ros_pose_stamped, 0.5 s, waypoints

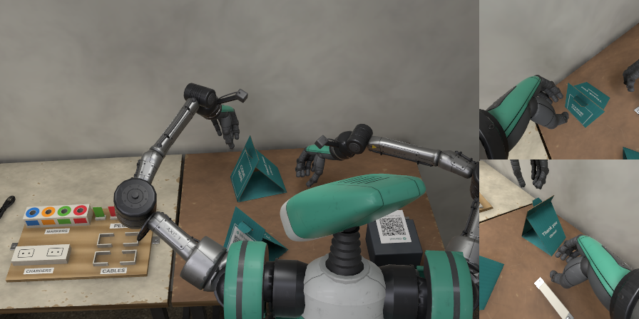R 537 86 93, -29 35 -89, 84 53 -7, 33, tips 15 25 124, 21 72 125, 4 73 125, -12 73 122, -27 76 109. L 596 293 180, -21 -20 -96, -98 7 20, 32, tips 15 -23 124, 21 -70 125, 4 -70 125, -12 -70 122, -27 -73 109. Base. Camera -584 77 1247, 71 12 -69, 11 -99 -7
right_pose: {position: {x: 0.5373, y: 0.0864, z: 0.0931}, orientation: {x: -0.476, y: -0.848, z: -0.081, w: 0.217}}
right_gripper: {position: 0.0328}
right_thumb: {thumb_x: 0.0154, thumb_y: 0.0248, thumb_z: 0.1237}
right_index: {index_x: 0.0208, index_y: 0.0718, index_z: 0.1253}
right_middle: {middle_x: 0.0041, middle_y: 0.0734, middle_z: 0.1251}
right_ring: {ring_x: -0.0123, ring_y: 0.0734, ring_z: 0.1217}
right_little: {little_x: -0.0275, little_y: 0.0755, little_z: 0.1091}
left_pose: {position: {x: 0.5956, y: 0.2925, z: 0.1800}, orientation: {x: 0.682, y: -0.717, z: 0.003, w: 0.146}}
left_gripper: {position: 0.0318}
left_thumb: {thumb_x: 0.0155, thumb_y: -0.0229, thumb_z: 0.1243}
left_index: {index_x: 0.0207, index_y: -0.0698, index_z: 0.1251}
left_middle: {middle_x: 0.0041, middle_y: -0.0696, middle_z: 0.1253}
left_ring: {ring_x: -0.0124, ring_y: -0.0705, ring_z: 0.1217}
left_little: {little_x: -0.0273, little_y: -0.0731, little_z: 0.1092}
base: {forward: 0.0000, left: 0.0000, turn_left: 0.000}

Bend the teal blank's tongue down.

right_pose: {position: {x: 0.4914, y: -0.0492, z: 0.0831}, orientation: {x: -0.555, y: -0.729, z: 0.212, w: 0.340}}
right_gripper: {position: 0.0366}
right_thumb: {thumb_x: 0.0146, thumb_y: 0.0212, thumb_z: 0.1245}
right_index: {index_x: 0.0208, index_y: 0.0728, index_z: 0.1252}
right_middle: {middle_x: 0.0041, middle_y: 0.0727, middle_z: 0.1249}
right_ring: {ring_x: -0.0124, ring_y: 0.0738, ring_z: 0.1217}
right_little: {little_x: -0.0274, little_y: 0.0753, little_z: 0.1091}
left_pose: {position: {x: 0.5993, y: 0.2577, z: 0.1900}, orientation: {x: 0.363, y: -0.920, z: -0.145, w: 0.011}}
left_gripper: {position: 0.0286}
left_thumb: {thumb_x: 0.0145, thumb_y: -0.0248, thumb_z: 0.1238}
left_index: {index_x: 0.0207, index_y: -0.0685, index_z: 0.1251}
left_middle: {middle_x: 0.0041, middle_y: -0.0685, middle_z: 0.1253}
left_ring: {ring_x: -0.0124, ring_y: -0.0694, ring_z: 0.1218}
left_little: {little_x: -0.0273, little_y: -0.0718, little_z: 0.1092}
base: {forward: -0.0003, left: -0.0004, turn_left: 0.000}
